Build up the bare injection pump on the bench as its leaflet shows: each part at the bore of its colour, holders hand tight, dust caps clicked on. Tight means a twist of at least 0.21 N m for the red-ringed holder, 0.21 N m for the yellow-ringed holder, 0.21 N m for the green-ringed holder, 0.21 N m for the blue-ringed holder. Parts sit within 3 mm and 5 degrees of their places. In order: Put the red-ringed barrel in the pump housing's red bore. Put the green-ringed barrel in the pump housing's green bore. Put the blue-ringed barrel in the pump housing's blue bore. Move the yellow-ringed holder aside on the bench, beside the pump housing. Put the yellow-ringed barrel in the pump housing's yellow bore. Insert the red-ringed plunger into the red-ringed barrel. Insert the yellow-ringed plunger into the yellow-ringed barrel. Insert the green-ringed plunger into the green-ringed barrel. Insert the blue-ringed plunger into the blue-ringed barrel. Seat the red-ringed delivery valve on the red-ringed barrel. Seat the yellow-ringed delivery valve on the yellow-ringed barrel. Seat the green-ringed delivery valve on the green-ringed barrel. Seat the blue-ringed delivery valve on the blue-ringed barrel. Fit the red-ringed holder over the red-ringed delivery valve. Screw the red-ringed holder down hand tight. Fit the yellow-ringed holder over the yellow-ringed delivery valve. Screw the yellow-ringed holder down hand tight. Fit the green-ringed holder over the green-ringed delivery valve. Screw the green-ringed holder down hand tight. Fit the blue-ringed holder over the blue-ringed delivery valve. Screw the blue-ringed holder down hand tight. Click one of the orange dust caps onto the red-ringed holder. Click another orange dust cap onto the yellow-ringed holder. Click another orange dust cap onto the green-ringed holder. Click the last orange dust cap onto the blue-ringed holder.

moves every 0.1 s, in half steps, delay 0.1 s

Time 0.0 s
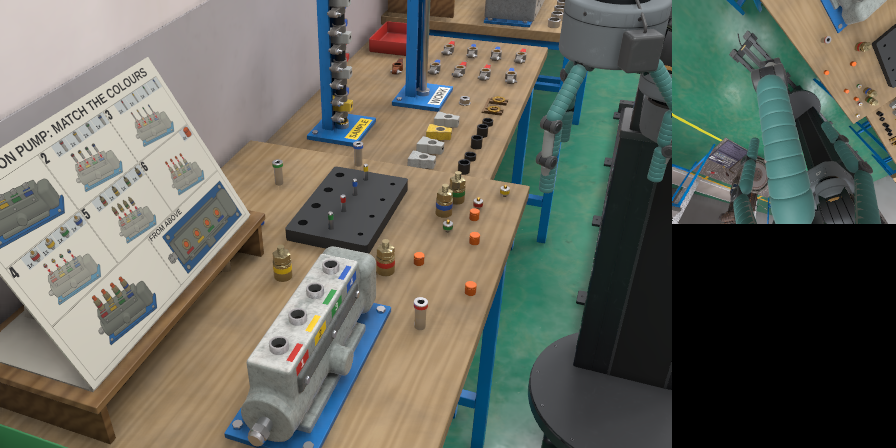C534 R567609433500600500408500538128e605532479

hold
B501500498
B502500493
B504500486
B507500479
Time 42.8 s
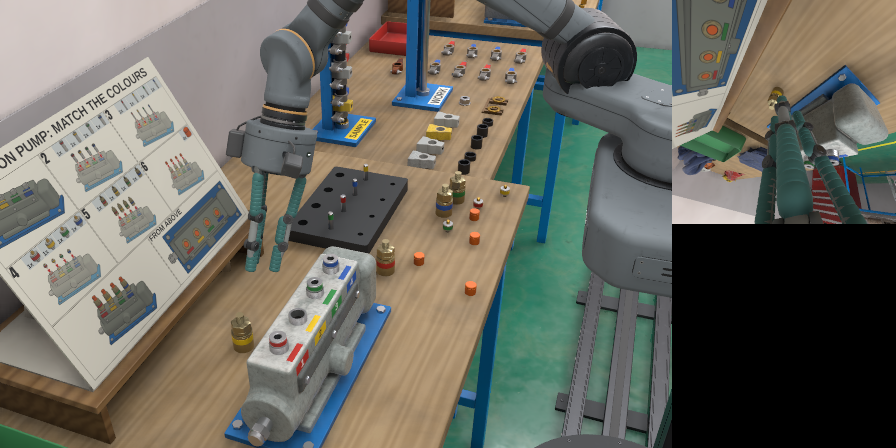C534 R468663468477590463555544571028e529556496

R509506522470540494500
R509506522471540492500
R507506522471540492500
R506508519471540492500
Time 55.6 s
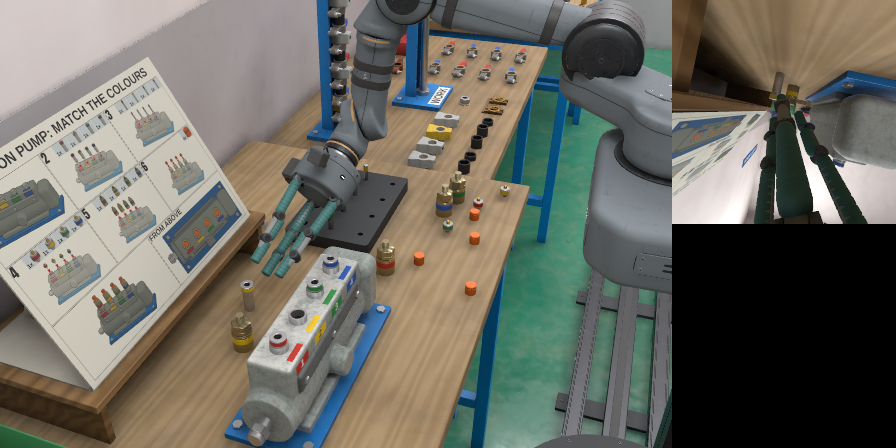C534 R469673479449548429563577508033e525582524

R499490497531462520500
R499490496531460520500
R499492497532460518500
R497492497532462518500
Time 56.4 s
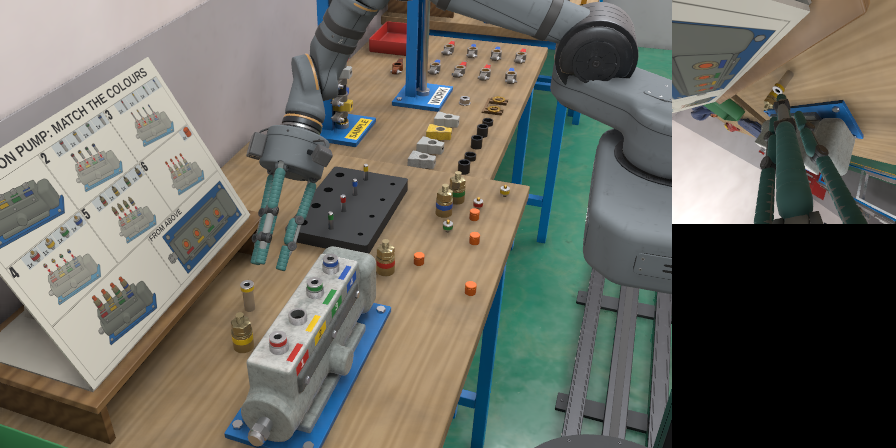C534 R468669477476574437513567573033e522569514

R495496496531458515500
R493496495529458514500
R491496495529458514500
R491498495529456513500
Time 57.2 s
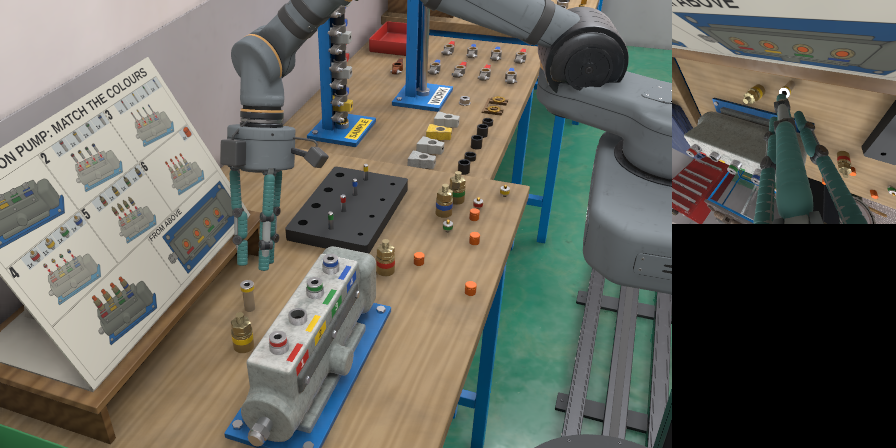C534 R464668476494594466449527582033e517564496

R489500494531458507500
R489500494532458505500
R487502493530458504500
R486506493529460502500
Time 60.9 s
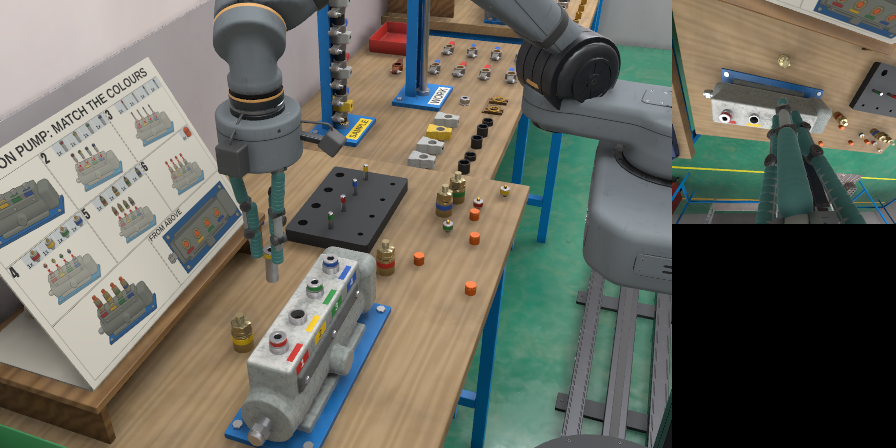C534 R475641444500600501447499585020e526547465

R537490432498522499500
R527504448498514499500
R519510464500506500500
R510508482500502500500
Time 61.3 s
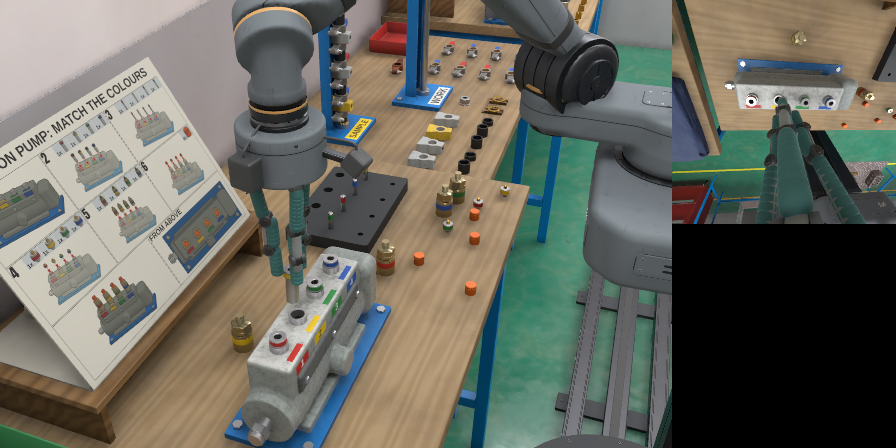C534 R482640430500600500459500591020e530544456

hold
hold
hold
R498508499
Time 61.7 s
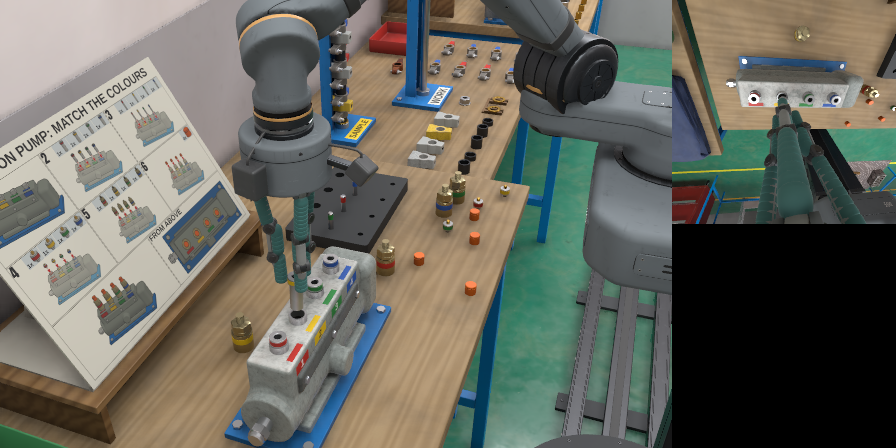C534 R482640429500600500460500591020e531544456

R500516500
R499518502
R499518502
R500526500
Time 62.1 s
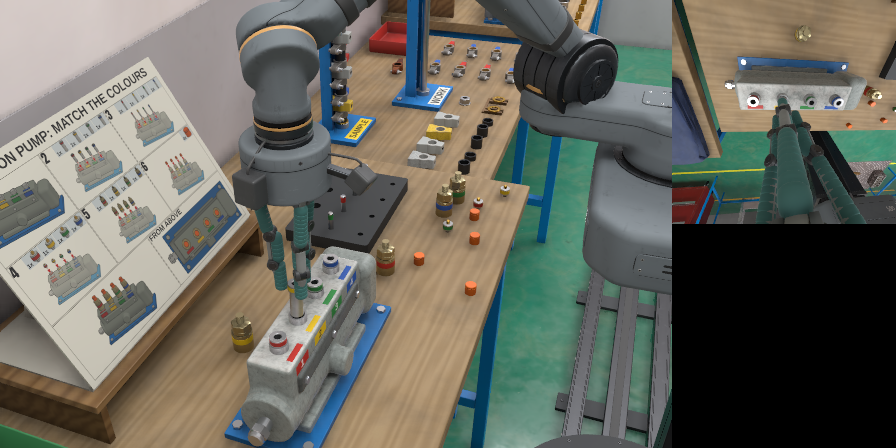C534 R482644430500600500460500591020e530545455

R498534499
R500536500
R500530500
R500522500
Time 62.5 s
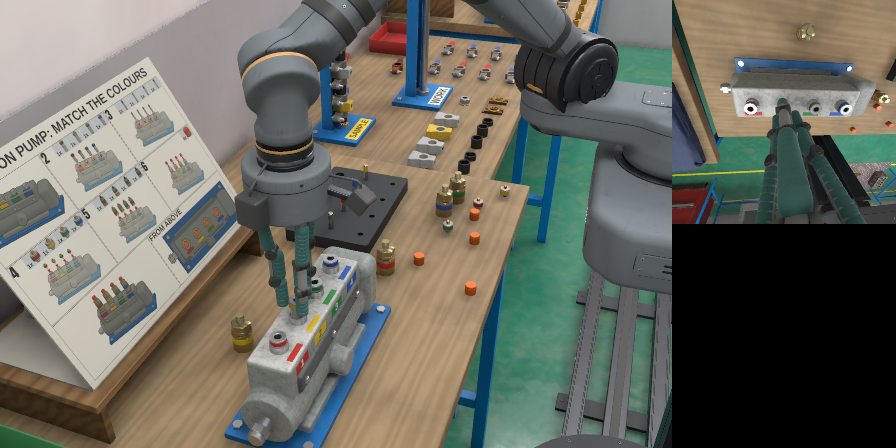C534 R482651429500600500460500591020e528548454

R500516500
hold
hold
R500502500500500500515
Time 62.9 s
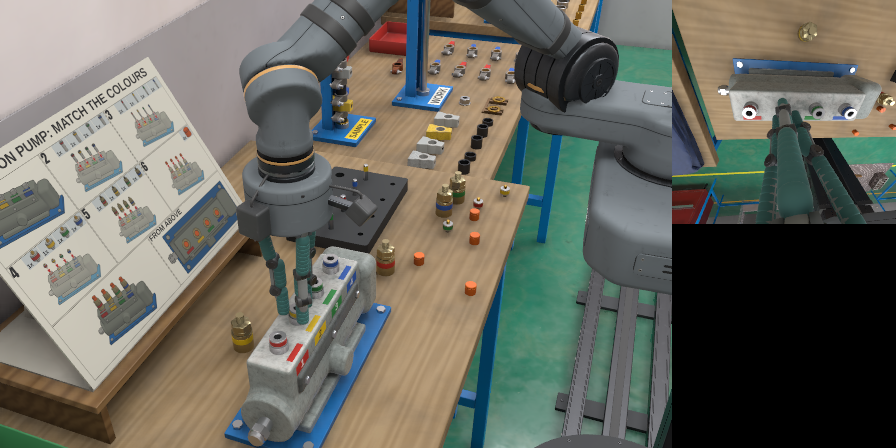C534 R482653429500600500460500591020e527549454

R500502500500500500511
hold
hold
hold
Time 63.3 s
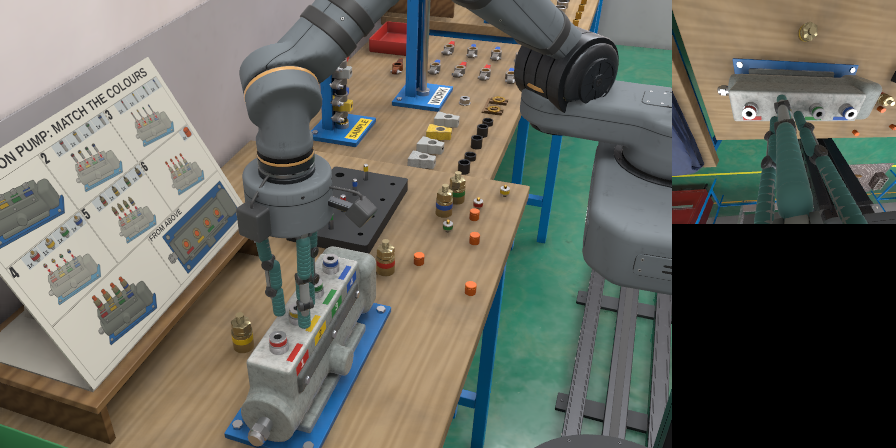C534 R482654429500600500460500591031e527549454

hold
R500476506
R502454518500500500490
R508452549
R511468582
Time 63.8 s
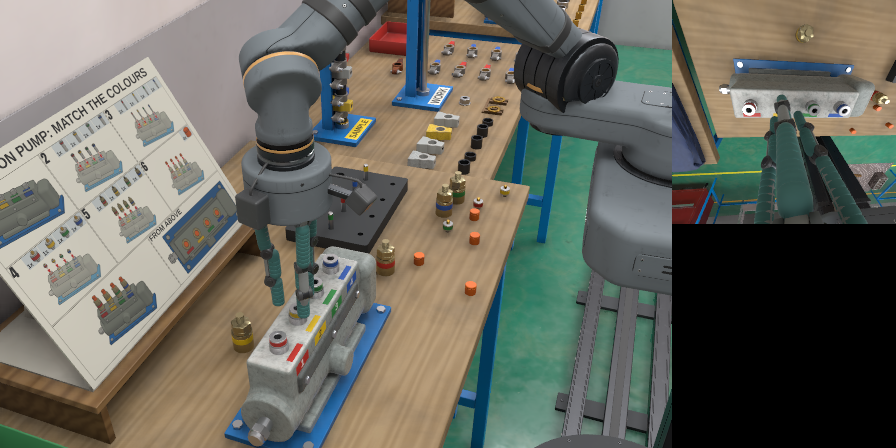C534 R482649431500600500460500591030e529547456

R512486604
R514500611
R514510609
R514514609
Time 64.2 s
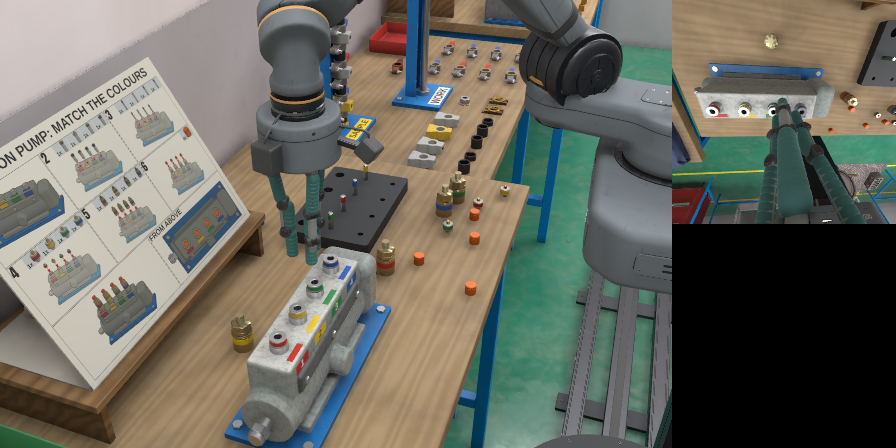C534 R485645451499600500459500591021e534541470

R516518610
R514520609
R514522609
R513524607
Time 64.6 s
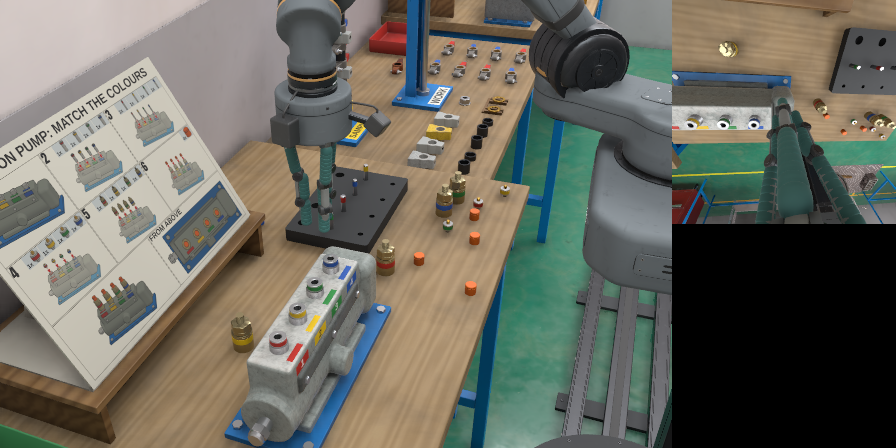C534 R489649478500600500459500591021e538540487

R513528607
R515530607
R513530607e505522563
R513532607
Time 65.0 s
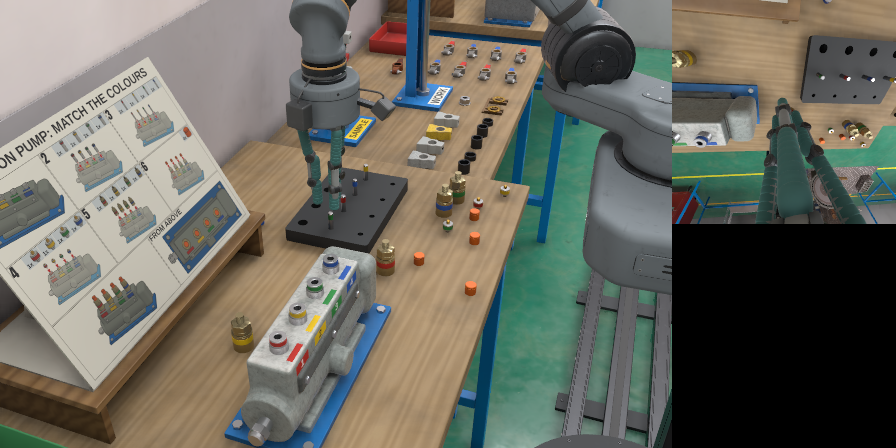C534 R493654498500600500459500591021e538542496

R514536605
R511536600
R510534586
R508532573
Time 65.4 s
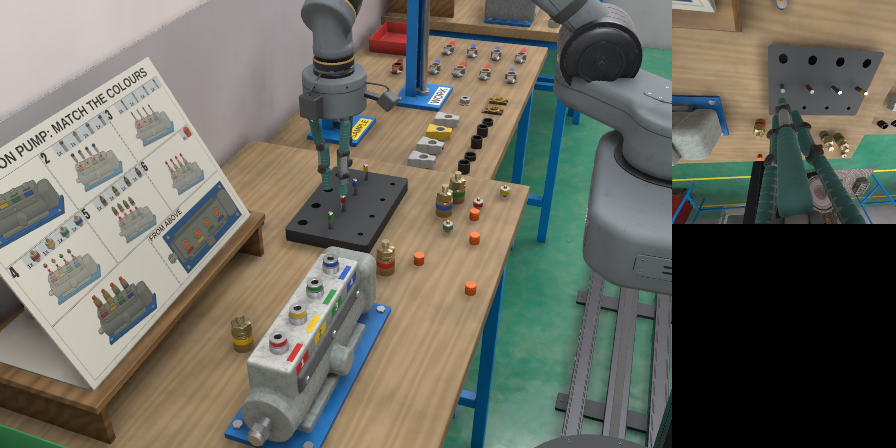C534 R496663523500600499459501591021e538549513

R507528551
R505520534
R502510518
hold
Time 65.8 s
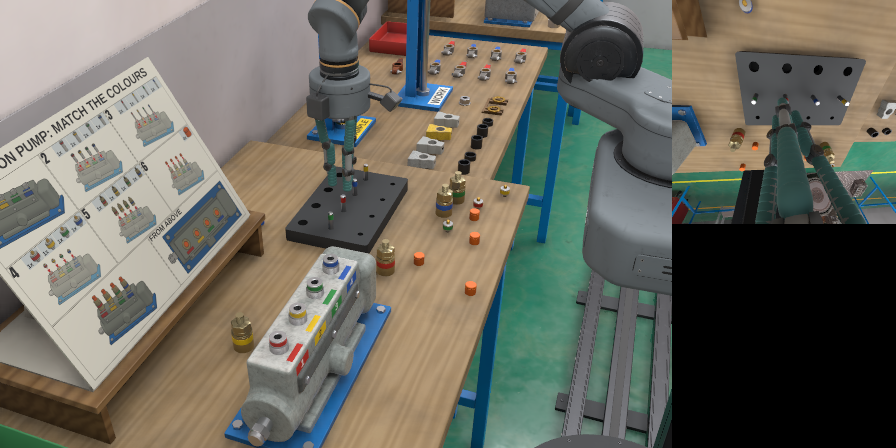C534 R498668533500600500459500591021e538552518

R498500499
hold
hold
hold
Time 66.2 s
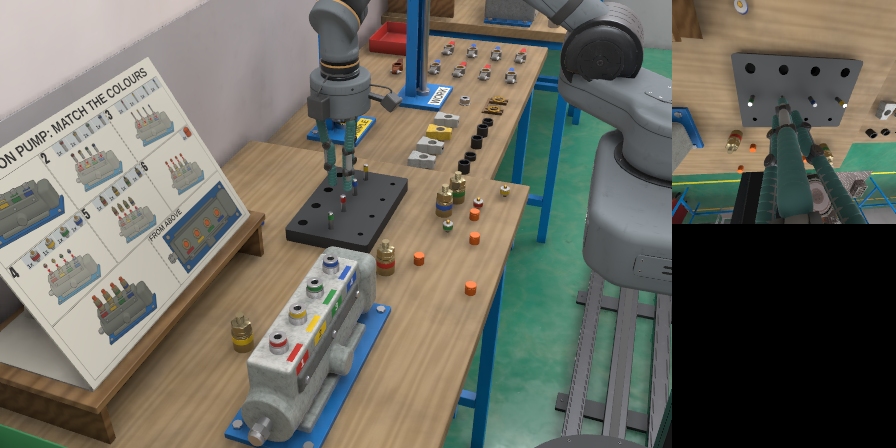C534 R498668534500600500460500591021e538553518

R500518500
R500534500
R500536500
R500526500
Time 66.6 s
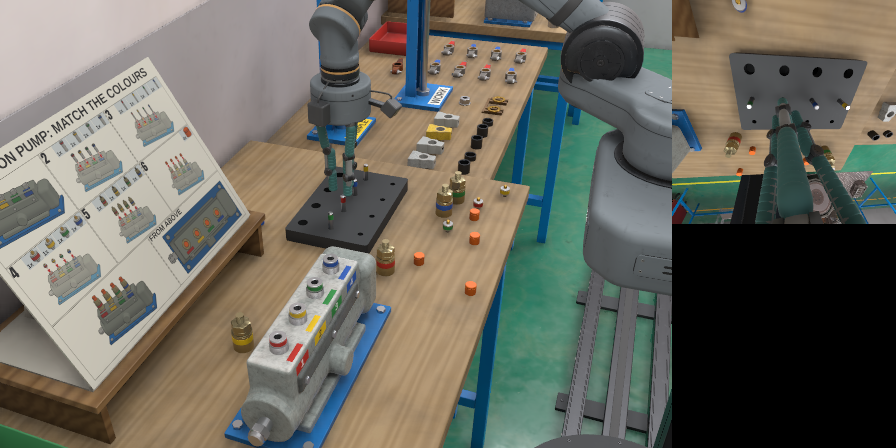C534 R498673534500600500460500591021e535556519

R500516500
R500508500
R500504500
R500502500
